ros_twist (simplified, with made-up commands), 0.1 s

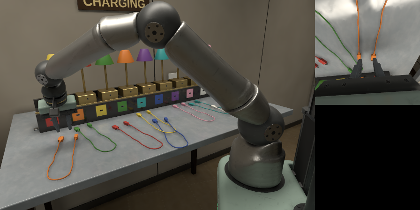R 686 4 71, 20 -31 -93, 78 63 -3, 29. Base. Camera 178 584 377, 24 -92 -32, -97 -25 -3

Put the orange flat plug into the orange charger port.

twist: {linear: {x: 0.094, y: -0.043, z: -0.041}, angular: {x: -0.06, y: -0.08, z: -0.37}}
gripper: {position: 0.029}
cmd_vel: {linear: {x: 0.000, y: 0.000}, angular: {z: 0.00}}
